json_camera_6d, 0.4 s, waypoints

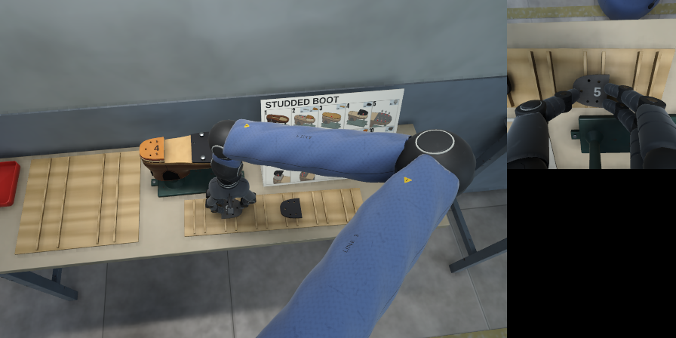R -70 109 1156, -2 46 89, -100 1 -3, 41, tips 0 -32 176, 15 31 178, -15 31 178. Base. Camera 1898, 2 -46 -89
{"arm": {"position": [-0.070, 0.109, 1.156], "rotation": [0.025, 0.889, -0.456, -1.000, 0.015, -0.027], "gripper": 0.041, "thumb": [0.000, -0.032, 0.176], "index": [0.015, 0.031, 0.178], "middle": [-0.015, 0.031, 0.178]}, "base": [0.000, 0.000, 0.000]}

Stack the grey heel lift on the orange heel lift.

{"arm": {"position": [-0.069, 0.098, 1.135], "rotation": [0.025, 0.890, -0.456, -1.000, 0.014, -0.028], "gripper": 0.026, "thumb": [0.000, -0.027, 0.175], "index": [0.015, 0.027, 0.177], "middle": [-0.015, 0.027, 0.177]}, "base": [0.000, 0.000, 0.000]}
